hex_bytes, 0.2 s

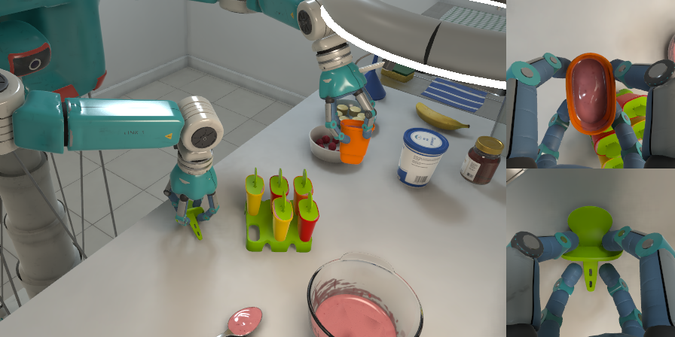R -78 573 617, -8 99 11, 94 11 -32, 30, tips 0 -23 123, 22 0 123, 0 20 123, -20 0 123. L 217 410 678, 39 87 -31, 45 -47 -76, 41, tips 0 28 123, 28 0 123, 0 -27 123, -23 0 122. Camera 602, 4 60 80, 100 -7 0

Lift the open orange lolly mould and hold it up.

7F78047B3800800800B3A8007D88008248007FF8008307FE7CE8007FE7AD8077957ED7DF86BC9F800800800800800800800800800800800800
